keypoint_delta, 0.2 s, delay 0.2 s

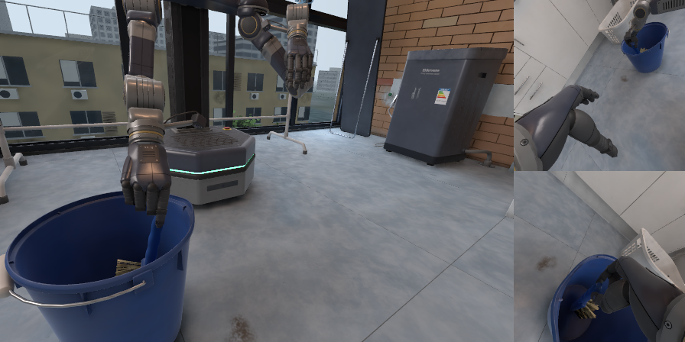R -169 262 399, -6 100 -3, 40 0 -92, 6, tips 15 33 123, 16 63 124, 7 45 63, -10 43 56, -22 42 51. L 106 22 814, 0 100 0, 0 0 100, 96, tips 15 12 123, 21 -106 124, 4 -106 125, -13 -107 122, -28 -104 102. Camera 529, 2 37 93, 100 -6 0

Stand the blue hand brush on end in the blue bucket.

R540510524461492476456492488t503534484i506468484m500500500r500500500l500500500 L500500500
